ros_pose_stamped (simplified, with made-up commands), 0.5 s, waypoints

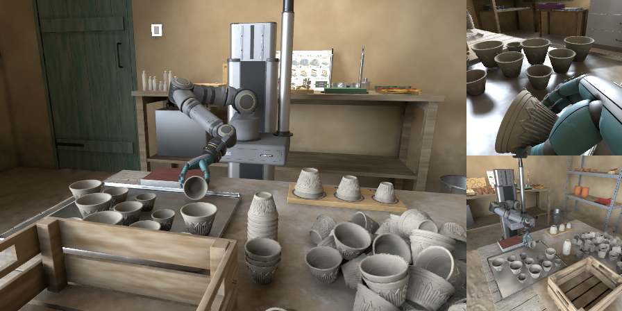R 521 -61 52, 69 21 -69, 31 -95 1, 48, tips 12 7 105, 18 69 105, 3 66 105. Base. Camera 1384 247 379, -95 -21 -25, -22 98 0
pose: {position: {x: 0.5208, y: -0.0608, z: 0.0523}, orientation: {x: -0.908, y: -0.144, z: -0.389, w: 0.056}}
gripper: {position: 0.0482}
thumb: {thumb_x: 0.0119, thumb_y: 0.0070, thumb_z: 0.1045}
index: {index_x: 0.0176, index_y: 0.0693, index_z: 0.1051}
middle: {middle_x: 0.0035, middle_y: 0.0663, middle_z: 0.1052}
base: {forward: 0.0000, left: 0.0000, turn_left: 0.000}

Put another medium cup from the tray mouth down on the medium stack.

pose: {position: {x: 0.4928, y: 0.0648, z: 0.1243}, orientation: {x: -0.892, y: -0.423, z: -0.152, w: 0.047}}
gripper: {position: 0.0334}
thumb: {thumb_x: 0.0135, thumb_y: 0.0208, thumb_z: 0.1035}
index: {index_x: 0.0170, index_y: 0.0597, index_z: 0.1043}
middle: {middle_x: 0.0040, middle_y: 0.0607, middle_z: 0.1043}
base: {forward: 0.0002, left: -0.0004, turn_left: 0.000}
